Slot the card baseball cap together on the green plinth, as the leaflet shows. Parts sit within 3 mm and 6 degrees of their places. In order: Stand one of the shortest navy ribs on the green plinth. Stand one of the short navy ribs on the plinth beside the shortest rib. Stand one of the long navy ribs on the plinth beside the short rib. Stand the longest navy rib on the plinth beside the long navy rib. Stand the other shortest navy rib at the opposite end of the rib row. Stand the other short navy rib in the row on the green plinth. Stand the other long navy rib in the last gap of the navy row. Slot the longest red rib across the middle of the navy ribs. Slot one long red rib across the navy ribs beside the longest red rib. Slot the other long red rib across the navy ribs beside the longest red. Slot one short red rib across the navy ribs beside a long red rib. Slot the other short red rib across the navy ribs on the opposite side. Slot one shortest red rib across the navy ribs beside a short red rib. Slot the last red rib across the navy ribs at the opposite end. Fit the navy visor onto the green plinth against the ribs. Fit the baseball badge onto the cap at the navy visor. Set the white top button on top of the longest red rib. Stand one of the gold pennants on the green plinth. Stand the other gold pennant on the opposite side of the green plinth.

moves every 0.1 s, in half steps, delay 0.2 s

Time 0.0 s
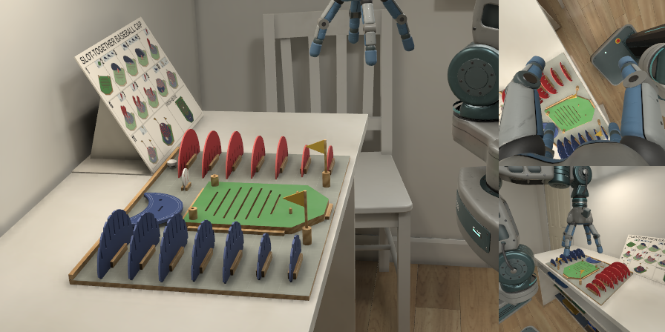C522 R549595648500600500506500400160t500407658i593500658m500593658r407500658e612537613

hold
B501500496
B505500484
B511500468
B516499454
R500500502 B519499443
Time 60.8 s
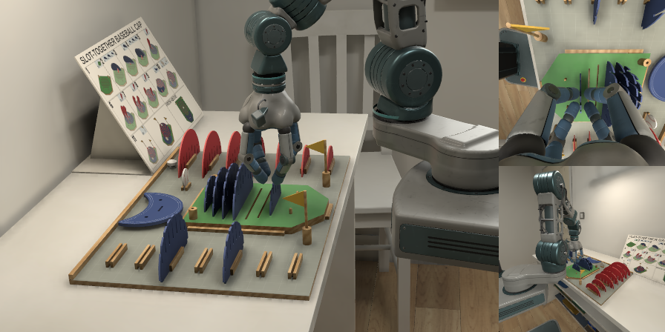C522 R500641599498600499446500584019t500481658i519500658m500519657r482500657e558536619

R466492407
R466494405
R464494407
R466494409
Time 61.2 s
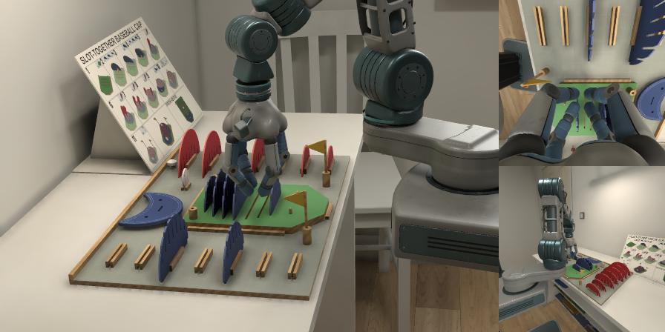C522 R493639579499600500446500584019t500481658i519500658m500519657r482500657e548537609

R469496414
R474498424
R477500440500500500500
R482500453
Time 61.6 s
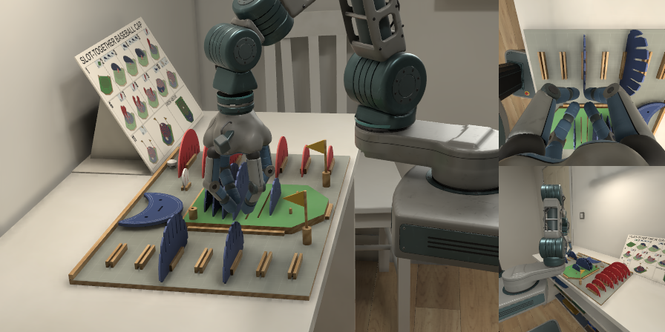C522 R487638560500600500446500584019t500481658i519500658m500519657r482500657e538539597

R490504471
R495508486
R498506496
hold
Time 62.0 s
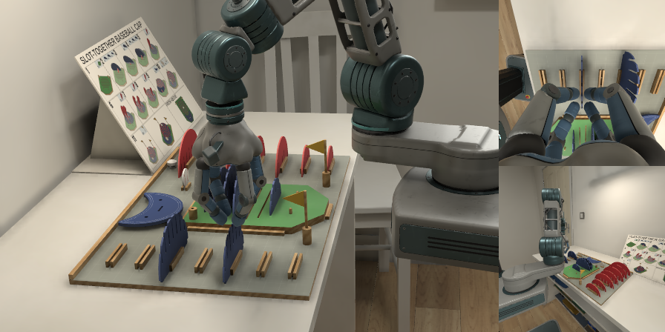C522 R484639553500600500446499584019t500481658i519500658m500519657r482500657e534540592

hold
hold
R500508500
R500516500
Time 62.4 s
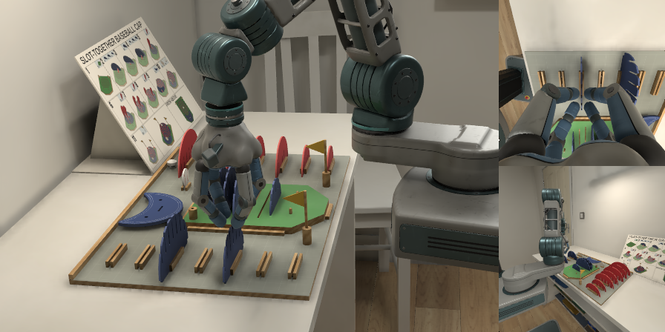C522 R484640553500600500446500584019t500481658i519500658m500519657r482500657e534540592

R500520500
R500518500
R500512500
hold
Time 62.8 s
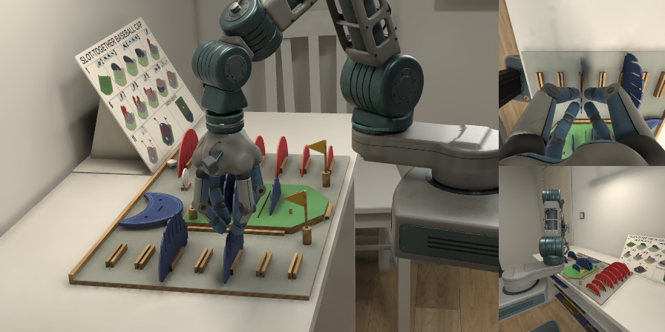C522 R484643553500600500446500584019t500481658i519500658m500519657r482500657e533541591

hold
Rt500506500i495500500m500496501r504500501
hold
Rt500506499i495500500m500495500r505500500
Rt500506500i495500500m500494500r506500500
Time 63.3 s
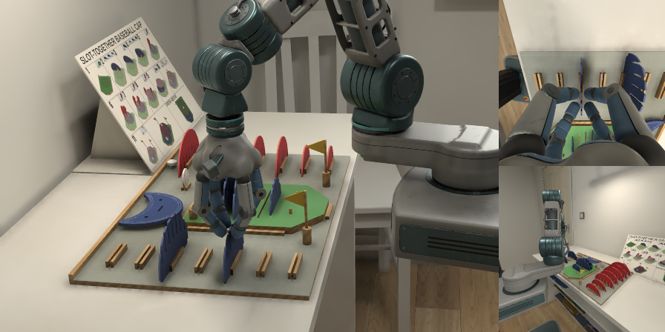C522 R484644553500600500446500584014t500484658i517500658m500517658r483500658e533541591

Rt500501500i499500500m500494500r506500500
Rt500503498i496500498m500496498r503500498
Rt500507495i489500494m500490494r509500494
Rt500512493i482500490m500484490r516500490
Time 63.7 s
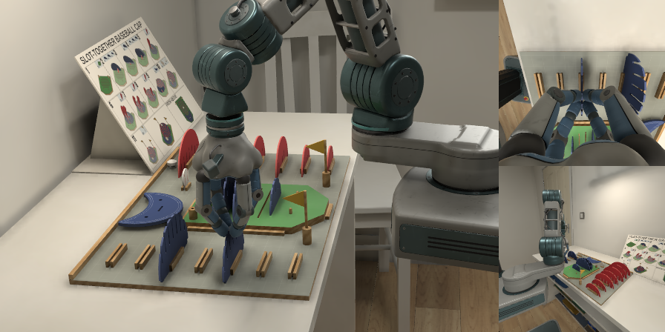C522 R484644553500600500446500584007t500487658i514500658m500514659r487500658e533541591

R500498500t500512493i481500489m500482489r518500489
R500490500r517500490
R500482500i483500490
R502476506
R505476516
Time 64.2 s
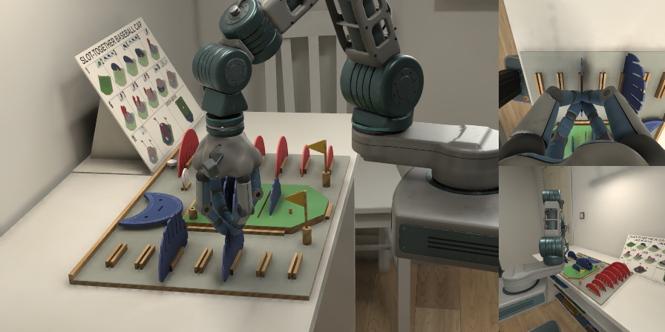C522 R484643553500600500446500584004t500489657i512500657m500512657r488500657e533541591

R509482535
R514486553
R520490575502500498500
R523492588
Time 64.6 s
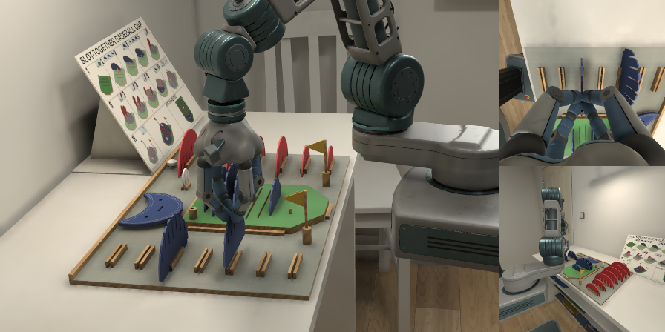C522 R485638558499600500446500584004t500489657i512500657m500512657r488500657e538539597

R524496596504500498500
R526498600
R526498598504500500500
R526498596504500500500
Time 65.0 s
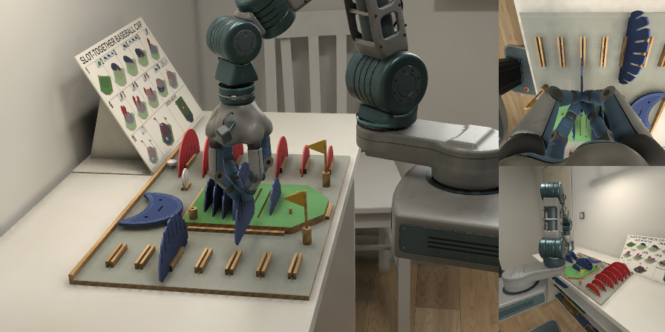C522 R490637578501600502446499584004t500489657i512500657m500512657r488500657e547537608

R523500588504500500500
R521502579504500498500
R517502565504500498500
R512502549
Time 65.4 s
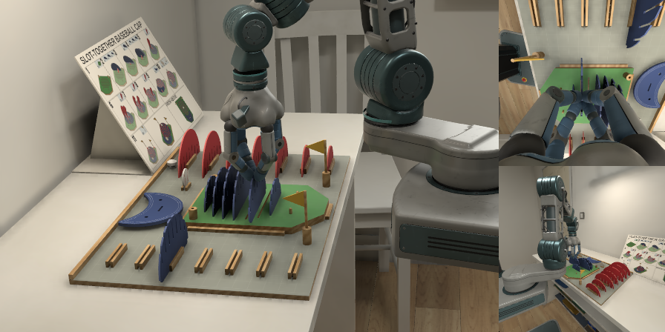C522 R495637598500600504446497584004t500489657i512500657m500512657r488500657e555536616

R508508529
R503512514
hold
R500502500
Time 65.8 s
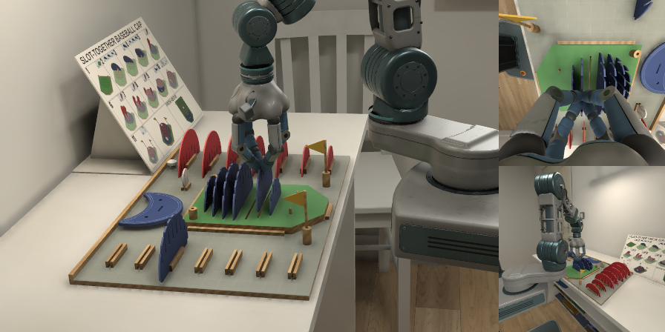C522 R498638607501600505446497584004t500489657i512500657m500512657r488500657e557536618

hold
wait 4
R500502500
R498504500
hold
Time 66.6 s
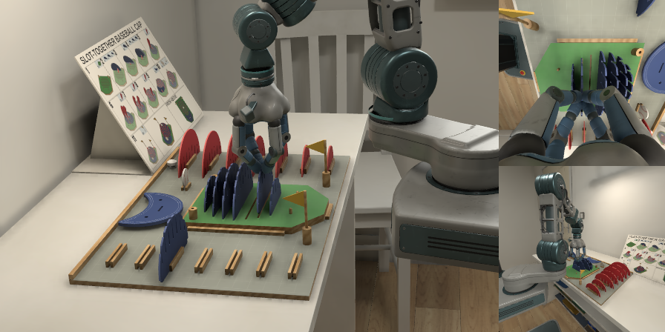C522 R498639607501600505446496584004t500489657i512500657m500512657r488500657e557536618

hold
hold
hold
hold
hold
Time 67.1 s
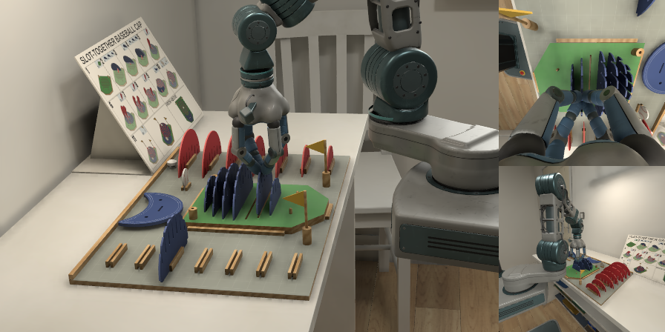C522 R497639607501600505446496584004t500489657i512500657m500512657r488500657e556536618

Rt500510495i483499490r516499490
Ri483499490r516499490
Ri483499490r516499491
Ri483499490r516499491
Ri483499490r516499491
R500504500i483499490m501483490r516499491
R500506500i483498490m501483490r516498491
R500506500i483498490m501483490r516498491
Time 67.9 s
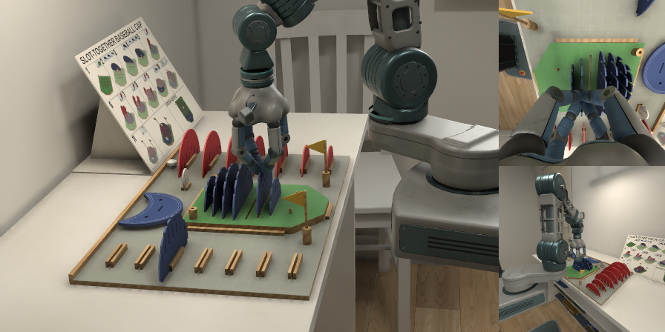C522 R497639607501600505446496584004t500489657i512500657m500512657r488500657e556536618

R500504500i483498490m501483490r516498491
R500504498500500502500i483498490m501483490r516498491
R500504496500498504500i483498490m501483490r516498491
R502504496i483498490m501483490r516498491
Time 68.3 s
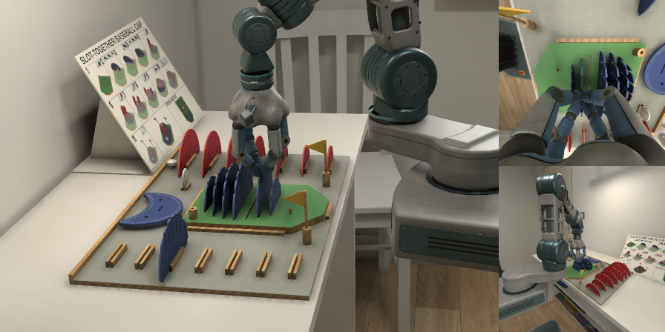C522 R497641607501600505446496584004t500489657i512500657m500512657r488500657e556536618

R502504498498500504500i483498490m501483490r516498491
R502504502496500502500i483498490m501483490r516498491
R502502504494500502500i483498490m501483490r516498491
R501502506494500501500i483498490m501483490r516498491
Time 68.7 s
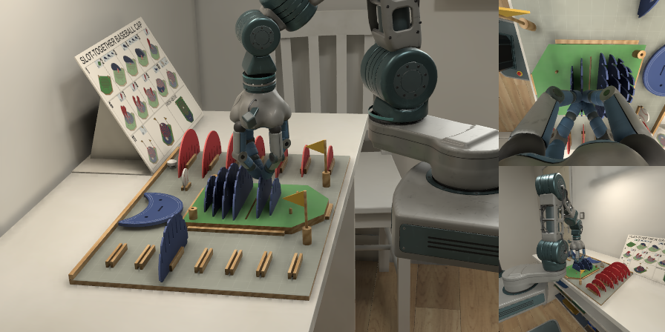C522 R497642606498600505445495584004t500489657i512500657m500512657r488500657e557536618

R501502506494500501500i483498490m501483490r516498491
R500502504i483498490m501483490r516498491
Ri483498490m501483490r516498491
Ri483498490m501483490r516498491
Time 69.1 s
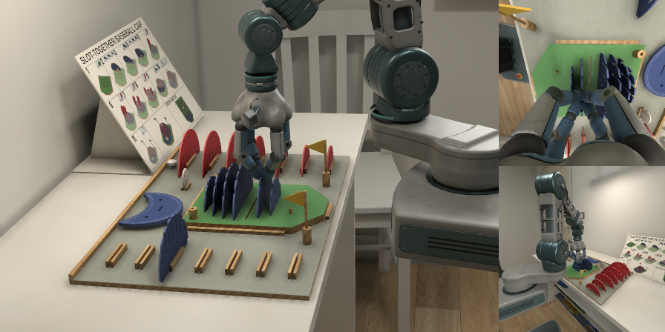C522 R498642607498600500445498584004t500489657i512500657m500512657r488500657e557536619

Ri483498490m501483490r516498491
Rt500508496i487498493m501487493r512498493
Rt500503499i495499498m500496498r504499498
Rt500499500i501500500m500501500r499500500
Rt500497500i503500500m500503500r497500500
Rt500495500i505500500m500505500r495500500
Rt500494500i505500500m500505500r494500500
Rt500495500i505500500m500504500
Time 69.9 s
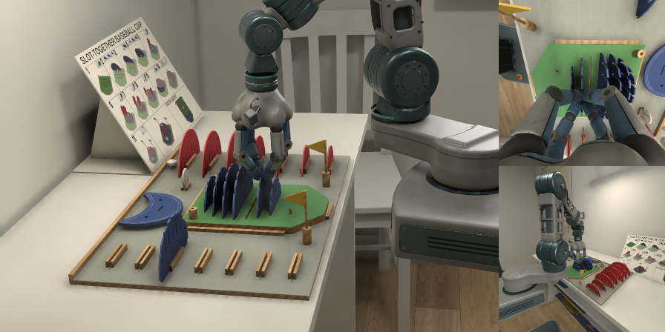C522 R498642608498600500445499584009t500486657i515500657m500515657r486500657e558536619

Rt500498500i502500500r498500500
hold
hold
hold
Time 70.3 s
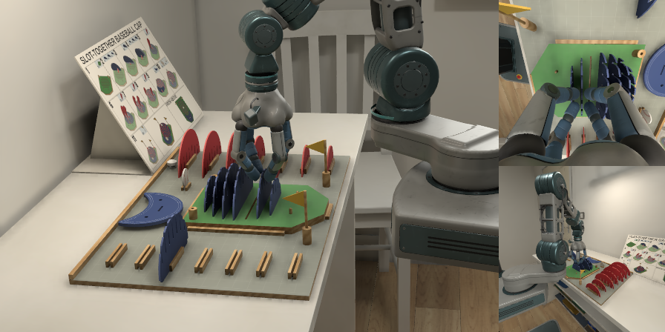C522 R498642608498600500445498584019t500481657i519500657m500519657r481500657e558536619

R500498500
R500494500
R500492500
R500492500e507502509
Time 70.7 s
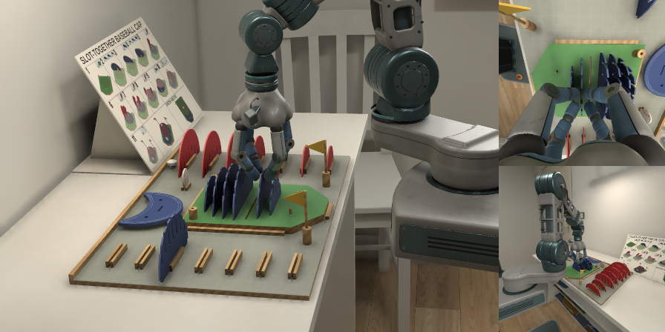C522 R498642608498600500445498584019t500481657i519500657m500519657r481500657e558536619

R500490500e507502509
R500488500e506500503
R495482492
R489478485
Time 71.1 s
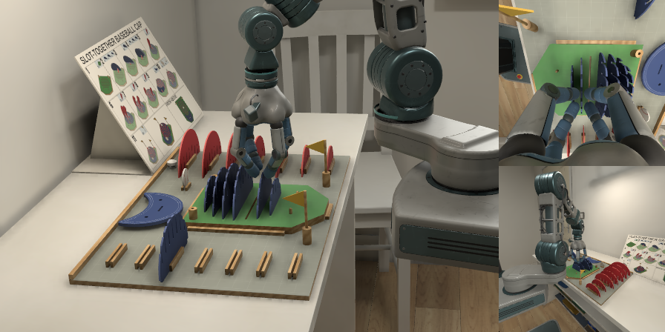C522 R498640608498600500445498584019t500481657i519500657m500519657r481500657e559536620

R473478468
R458480449
R442486431500500498500
R435490419
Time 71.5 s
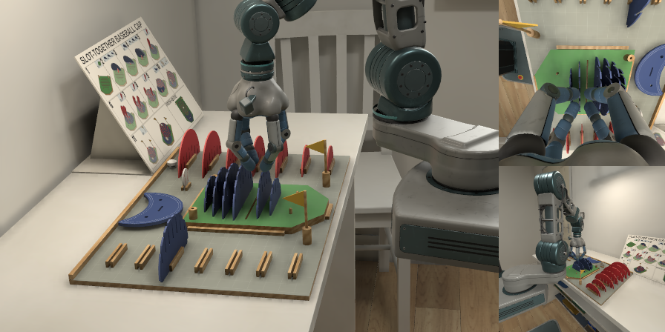C522 R494635602498600500445499584019t500481657i519500657m500519657r481500657e556536618

R431494414
R429498414500500500500
R429500416
R431502416500500500500
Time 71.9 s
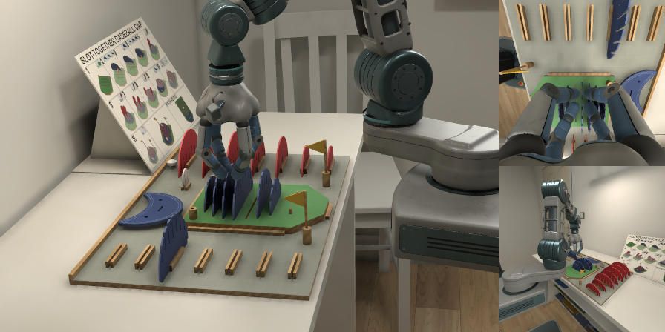C522 R480633585499600500445499584019t500481657i519500657m500519657r481500657e540539607

R437504421
R442506429
R451508442498500500500
R464510455
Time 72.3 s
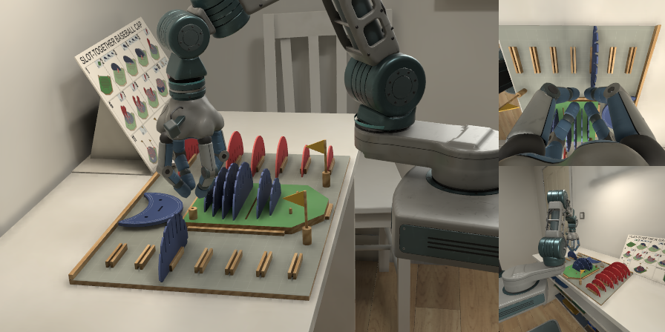C522 R466634567500600501446500584019t500481657i519500657m500519657r481500657e525544594

R478514474
R489514489500500502500
R496508498
hold
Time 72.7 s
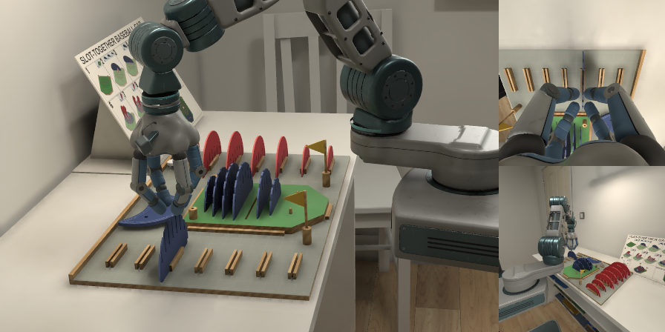C522 R459637559501600500446500584019t500481657i519500657m500519657r481500657e519547589

hold
hold
hold
R500508500
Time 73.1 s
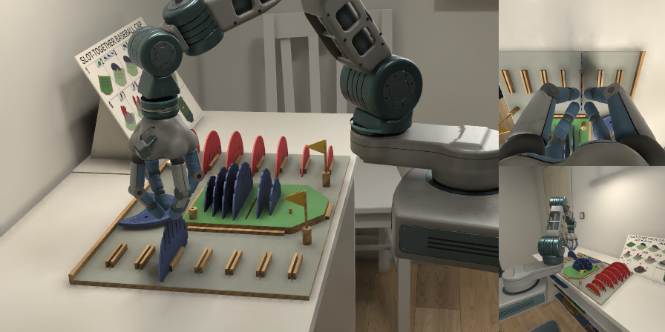C522 R458637559500600500446500584019t500481657i519500657m500519657r481500657e519547589

R500516500
R500520500
R500518500
R502512500
hold
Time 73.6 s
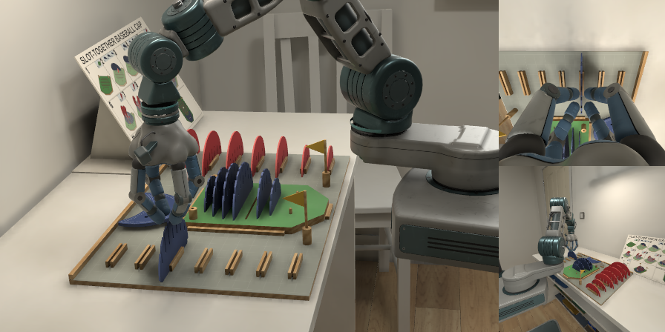C522 R458641559500600500446500584019t500481657i519500657m500519657r481500657e518548588

hold
Rt500504500i495500500m500495500r504500500
hold
Rt500505500i495500500m500495500r504500500
Rt500505500i495500500m500495500r504500500
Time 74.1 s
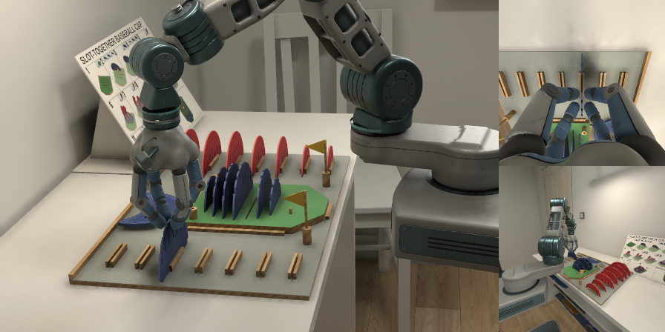C522 R459642558500600500446500584015t500483657i517500658m500517658r483500657e518548588

Rt500505500i495500500m500495500r504500500
Rt500499500i500500499m500499500r505500500
Rt500504497i493500496m500493496r506500497
Rt500509495i486500492m500486492r512500493
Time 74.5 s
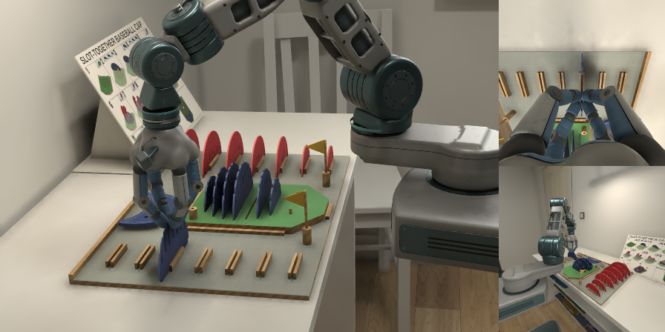C522 R459641558500600500446500584007t500487658i514500658m500514658r486500658e518548588

R500498500t500513493i481500489m500481489r517500489
R500490500
R500480502
R502470506m500483490r515500491
